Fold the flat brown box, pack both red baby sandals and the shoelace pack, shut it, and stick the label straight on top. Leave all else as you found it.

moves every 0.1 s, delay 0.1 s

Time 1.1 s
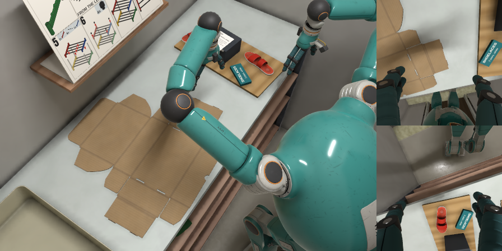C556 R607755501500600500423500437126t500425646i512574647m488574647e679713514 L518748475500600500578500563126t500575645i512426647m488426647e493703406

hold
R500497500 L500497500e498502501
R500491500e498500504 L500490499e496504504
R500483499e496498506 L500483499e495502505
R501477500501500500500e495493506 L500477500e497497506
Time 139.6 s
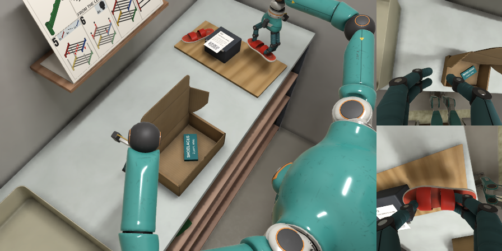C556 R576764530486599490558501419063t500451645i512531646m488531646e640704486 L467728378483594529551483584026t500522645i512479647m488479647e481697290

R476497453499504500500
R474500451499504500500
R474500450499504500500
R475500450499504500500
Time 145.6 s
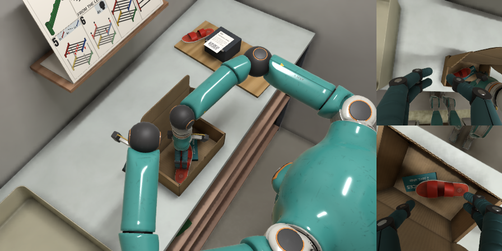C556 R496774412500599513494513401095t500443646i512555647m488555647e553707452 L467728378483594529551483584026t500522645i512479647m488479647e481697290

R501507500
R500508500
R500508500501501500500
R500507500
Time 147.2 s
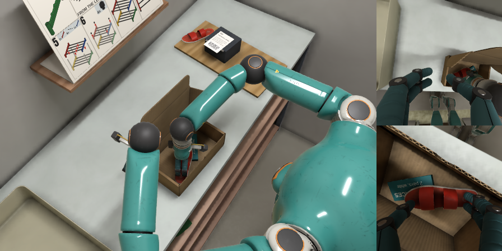C556 R496788413501599514492514401095t500443646i512555647m488555647e552714451 L467728378483594529551483584026t500522645i512479647m488479647e481697290

R500503500
R500501500
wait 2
Rt500506500i500496500m500496500
R501500501
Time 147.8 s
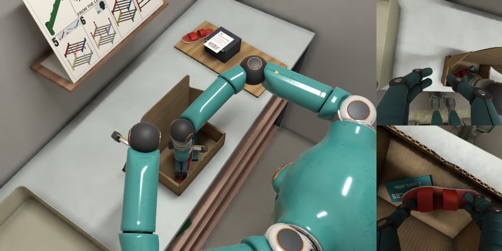C556 R496789412501599514492514401095t500443646i512555647m488556647e552715451 L467728378483594529551483584026t500522645i512479647m488479647e481697290

R501500502
Ri500496500m500496500
R500501502i500496500m500496500
Ri500496500m500496500
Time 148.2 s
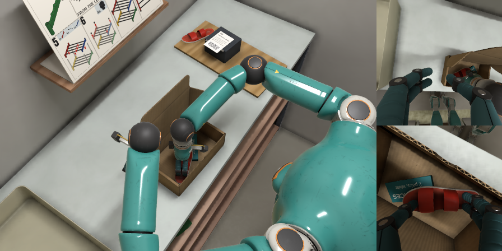C556 R496789413501599514492514401085t500449646i512551647m488552647e552715451 L467728378483594529551483584026t500522645i512479647m488479647e481697290

Rt500502500i500495500m500495500
Rt500503500
Ri500495500m500495500
Rt500503500i500495500m500495500
Ri500495500m500495500
Rt500503500i500495500m500495500
Ri500499500m500495500
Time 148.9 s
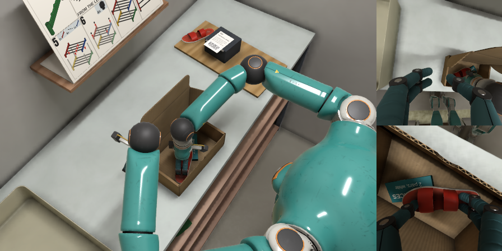C556 R496789413501599514492514401076t500453646i512545647m488545647e552715452 L467728378483594529551483584026t500522645i512479647m488479647e481697290

Rt500498500m500495500
Rt500499500i500499500m500499500
Rt500505500i500495500m500496500
R500500500t500512499i500490500m500492500
R500498500t500515498i500488499m500490499
R500496500
